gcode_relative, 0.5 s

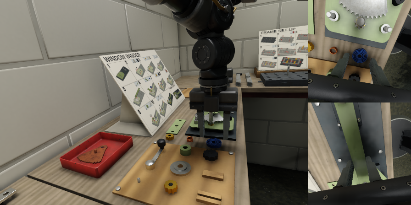R 435 -83 915, 0 0 -100, -98 -20 0, 29. L 375 130 895, 0 0 -100, -98 -20 0, 49. Base. Camera 236 549 1126, 59 -75 -29, -80 -59 -11

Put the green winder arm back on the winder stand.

T1 G91 G1 X-0.3 Y-0.6 Z-11.2 A0.0 B0.0 C0.0 S0.0
